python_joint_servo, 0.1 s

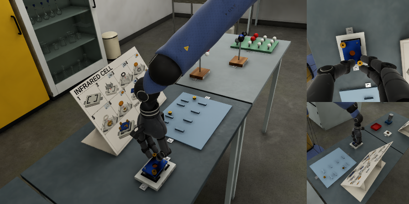R joints 120 -16 -142 76 -34 40 -153, 832 230 55, 0 1 -100, 95 -30 0, 12, tips 0 -18 176, 15 16 178, -15 17 178. Torso joints 623. Camera 491 718 684, 46 -69 -57, -86 -49 -10
arm.servo_j([2.087, -0.280, -2.485, 1.320, -0.585, 0.702, -2.669])
arm.gripper.move(0.012)
arm.move_thumb(0.000, -0.018, 0.176)
arm.move_index(0.015, 0.016, 0.178)
arm.move_middle(-0.015, 0.017, 0.178)
torso.move(0.623)

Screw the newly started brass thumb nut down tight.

arm.servo_j([2.084, -0.277, -2.480, 1.318, -0.596, 0.701, -2.677])
arm.gripper.move(0.008)
arm.move_thumb(0.000, -0.016, 0.176)
arm.move_index(0.015, 0.012, 0.177)
arm.move_middle(-0.015, 0.014, 0.178)
